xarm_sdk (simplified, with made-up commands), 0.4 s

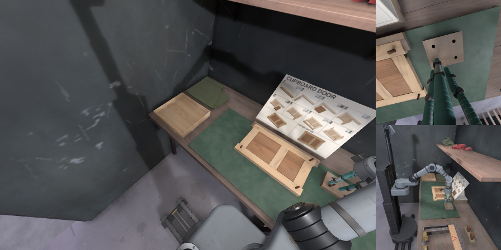R 617 -155 898, 0 0 -100, 49 -87 0, 32. Base. Camera -7 221 1589, 43 43 -80, 71 -71 0
arm.set_servo_cartesian([616.6, -154.9, 898.1, 179.9, 0.1, 29.1])
arm.set_gripper_position(211)
base.move(0.0, 0.0, 0.0)

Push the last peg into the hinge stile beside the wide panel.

arm.set_servo_cartesian([616.6, -154.5, 895.4, 179.7, 0.0, 29.0])
